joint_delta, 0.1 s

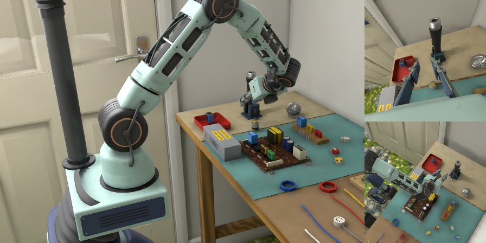R joints 2 38 15 102 62 53 54, 522 305 102, -1 81 -58, 100 1 -1, 37. Torso joints 241. Base. Camera -121 -958 652, 27 87 -40, 94 -33 -6

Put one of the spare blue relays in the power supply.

R516545477411463551528500
